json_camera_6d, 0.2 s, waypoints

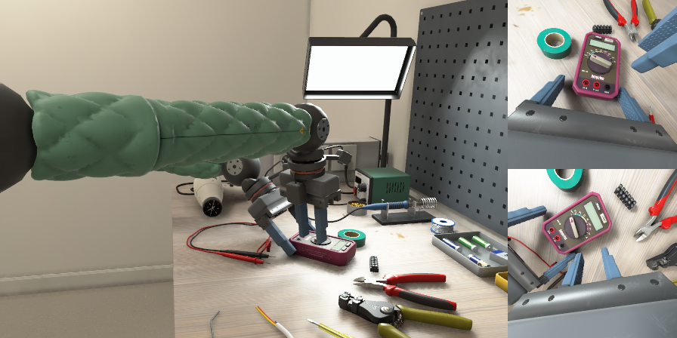R 113 123 830, 11 94 31, 67 16 -73, 33. L 101 152 921, 62 75 -22, -54 21 -82, 97. Camera 391, 0 -97 -25
{"right": {"position": [0.113, 0.123, 0.830], "rotation": [0.735, -0.291, 0.613, 0.669, 0.160, -0.726], "gripper": 0.033}, "left": {"position": [0.101, 0.152, 0.921], "rotation": [0.569, -0.625, -0.534, -0.539, 0.207, -0.817], "gripper": 0.097}}

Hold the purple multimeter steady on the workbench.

{"right": {"position": [0.113, 0.123, 0.830], "rotation": [0.735, -0.291, 0.612, 0.668, 0.159, -0.727], "gripper": 0.033}, "left": {"position": [0.101, 0.154, 0.921], "rotation": [0.568, -0.626, -0.535, -0.539, 0.208, -0.816], "gripper": 0.097}}
